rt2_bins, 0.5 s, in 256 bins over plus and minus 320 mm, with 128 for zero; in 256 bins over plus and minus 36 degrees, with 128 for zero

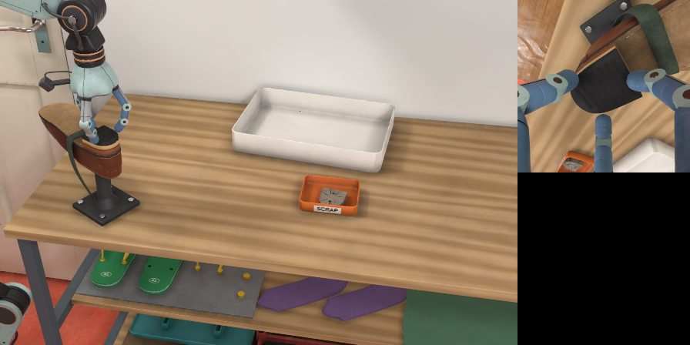R 508 17 216, 0 0 -100, 2 100 0, 52, tips 0 -35 147, 29 16 147, -29 16 147. Base. Camera 1073 -1099 912, -17 81 -56, 98 20 -1

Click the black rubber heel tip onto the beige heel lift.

0 128 128 153 128 127 128 121 128 129 128 127 127 128 129 127 129 128 128 128
